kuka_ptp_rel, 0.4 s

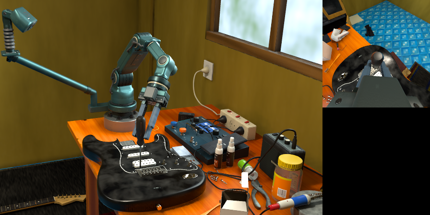R joints -8 38 76 -45 51 82, 456 -93 884, 43 -49 -76, -75 -66 0, 26. Camera 1474 -485 1359, -86 38 -34, 40 92 3

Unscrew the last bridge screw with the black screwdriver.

PTP_REL {A1 -1.03, A2 3.95, A3 -7.46, A4 1.07, A5 6.25, A6 1.64}
GRIP(0.0)
